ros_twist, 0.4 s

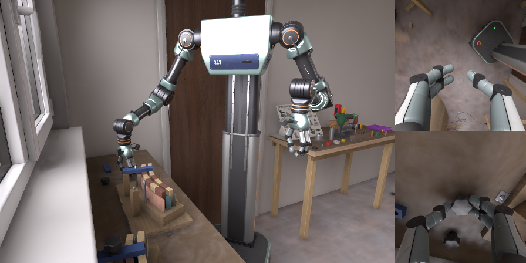R 366 -456 829, 0 -1 -100, 27 96 0, 32, tips 0 -25 146, 12 24 147, -12 24 147. L 305 298 1018, 0 0 -100, -75 -66 1, 23, tips 0 21 145, 12 -19 146, -12 -19 146. Base. Camera 1266 289 1320, -90 -37 -25, -38 93 -1

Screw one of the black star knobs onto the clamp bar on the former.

right_twist: {linear: {x: 0.000, y: 0.000, z: 0.000}, angular: {x: 0.00, y: 0.00, z: 0.00}}
right_gripper: {position: 0.014}
right_thumb: {thumb_x: 0.000, thumb_y: 0.057, thumb_z: -0.027}
right_index: {index_x: 0.000, index_y: -0.040, index_z: -0.017}
right_middle: {middle_x: 0.000, middle_y: -0.041, middle_z: -0.017}
left_twist: {linear: {x: 0.000, y: 0.000, z: 0.000}, angular: {x: 0.00, y: 0.00, z: 0.00}}
left_gripper: {position: 0.024}
left_thumb: {thumb_x: 0.000, thumb_y: 0.000, thumb_z: 0.000}
left_index: {index_x: 0.000, index_y: 0.000, index_z: 0.000}
left_middle: {middle_x: 0.000, middle_y: 0.000, middle_z: 0.000}
cmd_vel: {linear: {x: 0.000, y: 0.000}, angular: {z: 0.000}}
